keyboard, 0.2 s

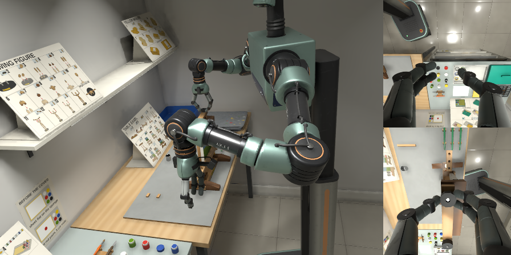R -32 625 1542, -1 100 1, 97 1 -25, 23, tips 0 -20 145, 12 20 146, -12 19 146. L -80 575 748, 0 100 -1, -35 -1 -94, 41, tips 0 29 145, 12 -29 147, -12 -28 146. Base. Camera 992, -6 42 90, 99 15 0

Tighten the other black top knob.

R> e24 x15 thumb 0 -1 0 index 0 1 1 middle 0 1 1
